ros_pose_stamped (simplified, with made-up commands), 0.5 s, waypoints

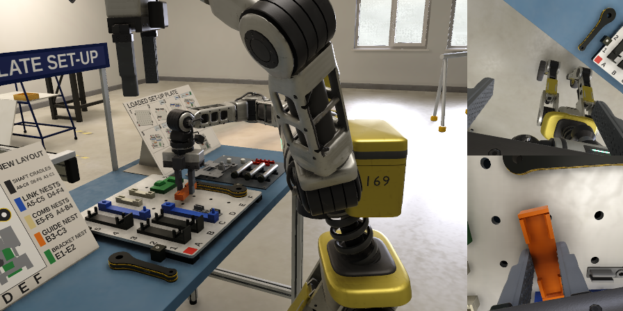R 383 -284 920, 0 0 -100, -97 23 0, 26. L 334 226 1313, 0 0 -100, 0 -100 0, 110. Base. Camera 150 864 1403, 7 -95 -31, -100 -6 -4
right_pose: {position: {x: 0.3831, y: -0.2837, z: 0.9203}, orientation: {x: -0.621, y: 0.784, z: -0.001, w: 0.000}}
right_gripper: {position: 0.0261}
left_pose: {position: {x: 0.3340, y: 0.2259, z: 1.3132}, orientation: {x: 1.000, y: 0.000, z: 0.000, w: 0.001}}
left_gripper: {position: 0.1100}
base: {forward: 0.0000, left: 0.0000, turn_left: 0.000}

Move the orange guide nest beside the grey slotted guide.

right_pose: {position: {x: 0.3790, y: -0.2853, z: 0.9175}, orientation: {x: -0.549, y: 0.836, z: -0.001, w: 0.000}}
right_gripper: {position: 0.0173}
